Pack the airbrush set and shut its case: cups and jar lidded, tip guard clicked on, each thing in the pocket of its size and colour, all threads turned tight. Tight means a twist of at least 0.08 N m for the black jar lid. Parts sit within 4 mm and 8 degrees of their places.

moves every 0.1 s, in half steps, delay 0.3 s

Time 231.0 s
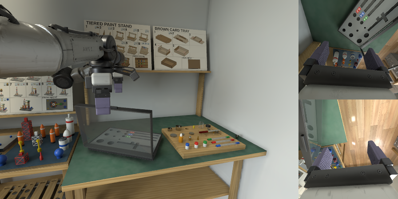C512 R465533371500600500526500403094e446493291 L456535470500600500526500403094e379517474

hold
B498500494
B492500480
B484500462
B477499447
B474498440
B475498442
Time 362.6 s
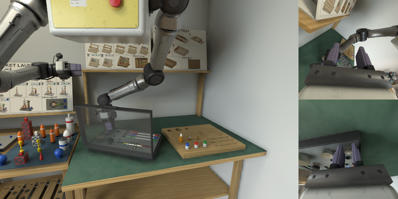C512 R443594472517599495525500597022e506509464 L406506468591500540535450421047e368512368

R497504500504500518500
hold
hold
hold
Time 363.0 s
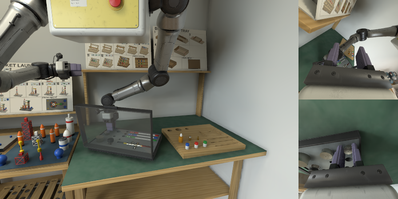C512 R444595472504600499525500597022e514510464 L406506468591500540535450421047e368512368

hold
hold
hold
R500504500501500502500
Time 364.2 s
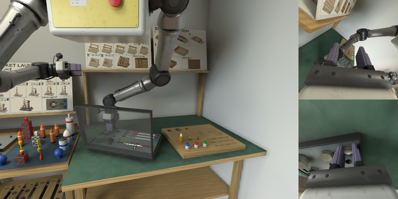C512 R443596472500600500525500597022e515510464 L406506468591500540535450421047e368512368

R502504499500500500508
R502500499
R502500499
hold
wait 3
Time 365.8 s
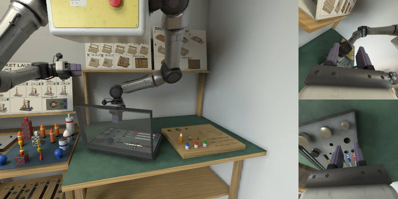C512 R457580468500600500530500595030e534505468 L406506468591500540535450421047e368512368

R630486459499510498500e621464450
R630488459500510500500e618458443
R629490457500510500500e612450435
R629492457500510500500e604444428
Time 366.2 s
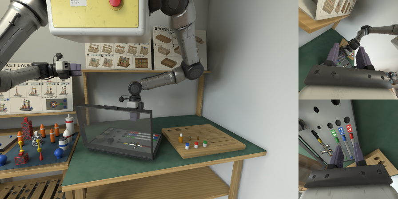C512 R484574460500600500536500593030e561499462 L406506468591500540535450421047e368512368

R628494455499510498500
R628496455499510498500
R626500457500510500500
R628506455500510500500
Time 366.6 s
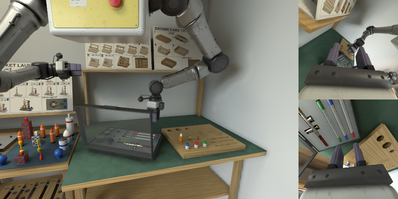C512 R512572451500600501543500590030e585489448 L406506468591500540535450421047e367512368

R626512457500510500500
R626520459500508500500e541438432
R620526459500508500500e529448447
R605530466500508500500
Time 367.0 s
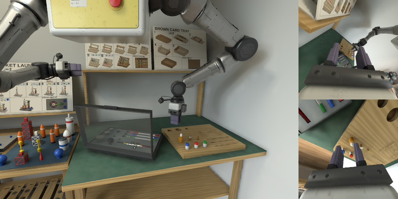C512 R540572442500600500550500587030e603475429 L406506468591500540535450421047e367512368

R585534472500508500500
R552534482
R528528491
R510518497
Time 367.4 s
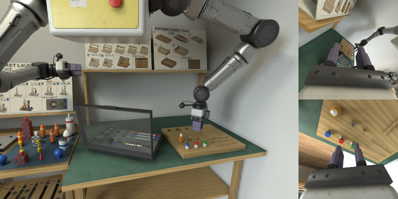C512 R565577433500600500555500583030e609464417 L406506468591500540535450421047e367512368

hold
R498500501
hold
hold
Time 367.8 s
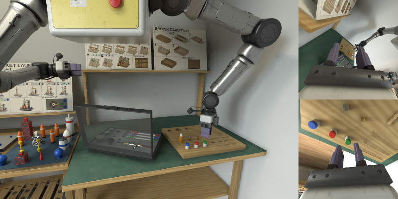C512 R573583431499600500557500582030e609465416 L406506468591500540535450421047e367512368

hold
R500514500
R500528500
R497540500
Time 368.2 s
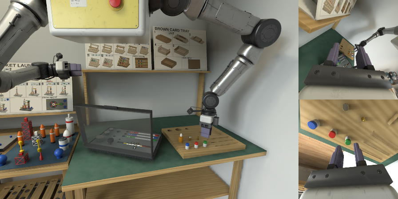C512 R573583431500600500557500582030e609465416 L406506468591500540535450421047e367512368

R499544498
R500536500
R500524500
R502512499
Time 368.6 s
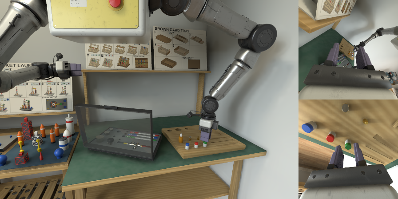C512 R573589431500600500557500582030e608469418 L406506468591500540535450421047e367512368

hold
hold
R501500502499500498483
hold
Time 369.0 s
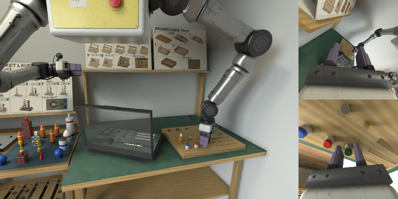C512 R573594430500600500557500582030e606473420 L406506468591500540535450421047e367512368

hold
hold
hold
hold
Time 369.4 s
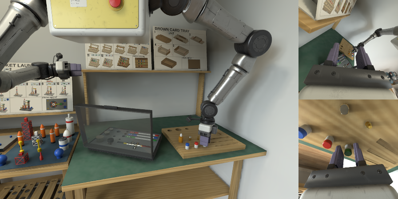C512 R573594431500600500557500582025e605474420 L406506468591500540535450421047e367512368

hold
R500500500500500500495
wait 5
R499480498
R493458501
R473434511500494500500
R445422523500488500500
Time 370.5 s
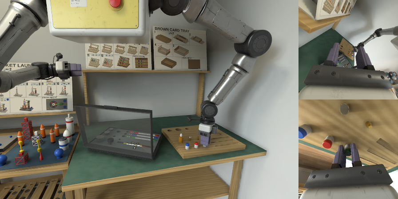C512 R573594431500600500557500582017e605474420 L406506468591500540535450421047e367512368

R416432533500486500500e500486520
R394450537501484502500e486514544
R381466540501482502500
R379478537500482500500
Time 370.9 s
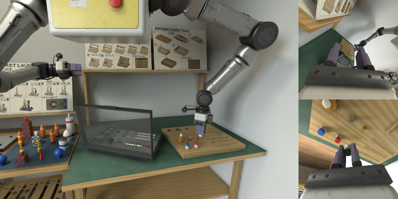C512 R565579434501600500553500585017e609466418 L406506468591500540535450421047e367512368

R375490532500482500500
R373498529500482500500e435570582
R373504523498482501500e423570583
R373508523500482500500e412570579
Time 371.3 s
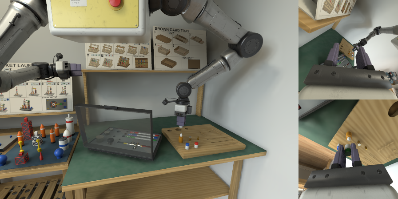C512 R540572442500600500541500591017e603473429 L406506468591500540535450421047e368512368

R374510521500484500500e402568569
R371512517500482500500e395562564
R373514516500482500500e389556557
R374516518500482500500e384550550
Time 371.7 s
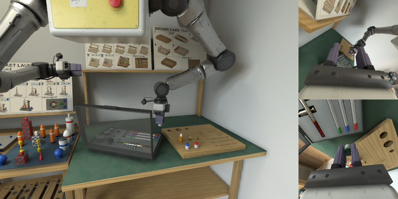C512 R512574447500600500528500596017e587488446 L406506468591500540535450421047e368512368

R376520516500484500500e383544542
R383526513500484500500e387538531
R408538509500488500500e406532513
R434548506501494502500e429528500
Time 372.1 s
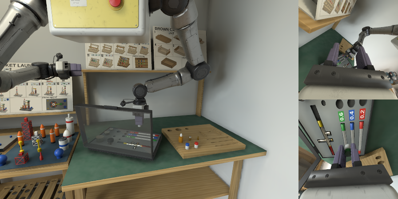C512 R485577451501600500515500599017e564500459 L406506468591500540535450421047e368512368

R464546503
R486536501
R498520501
hold
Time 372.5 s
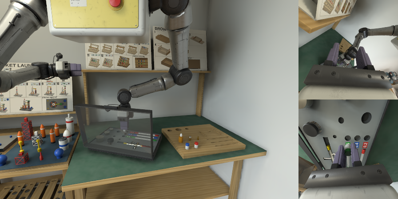C512 R466586452500600500508500600017e543508462 L406506468591500540535450421047e368512368

hold
hold
R500508500
R500516500
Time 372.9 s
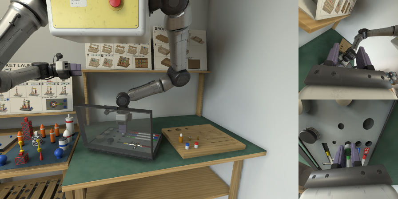C512 R466589452500600500509500600017e540510461 L406506468591500540535450421047e368512368

R499516498
R502510499
R502510499
R500514500
R500514500
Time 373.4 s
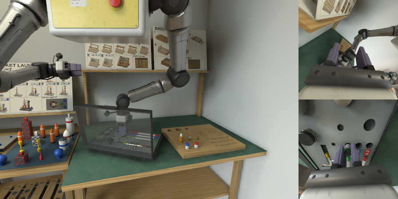C512 R466592452500600500509500600017e539511460 L406506468591500540535450421047e367512368

R500512500500500500510
R500508500500500500508
hold
hold
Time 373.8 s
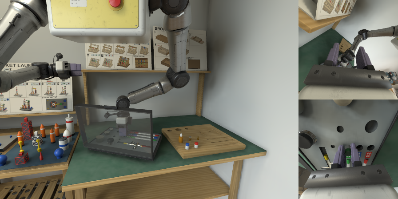C512 R466594452500600500509500600017e538512459 L406506468591500540535450421047e368512368

R500500500
hold
hold
hold
